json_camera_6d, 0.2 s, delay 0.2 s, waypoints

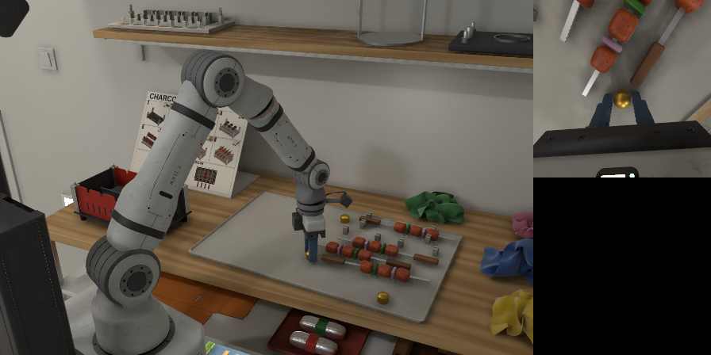R 112 191 1389, 3 91 42, 15 41 -90, 31. Base. Camera 1638, -3 -91 -42
{"arm": {"position": [0.112, 0.191, 1.389], "rotation": [0.987, -0.094, 0.127, 0.155, 0.411, -0.898], "gripper": 0.031}, "base": [0.000, 0.000, 0.000]}

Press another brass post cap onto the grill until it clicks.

{"arm": {"position": [0.079, 0.162, 1.399], "rotation": [0.987, -0.097, 0.132, 0.160, 0.410, -0.898], "gripper": 0.013}, "base": [0.000, 0.000, 0.000]}
